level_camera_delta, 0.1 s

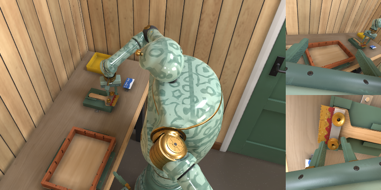R -170 1218 1078, 1 100 0, -99 1 -13, 34. L -143 1010 439, -63 15 77, 77 -3 64, 110. Base. Camera 2138, 0 75 66, 100 -1 0

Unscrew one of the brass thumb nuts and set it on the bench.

R501500500500500500466 L500500500 B500500500
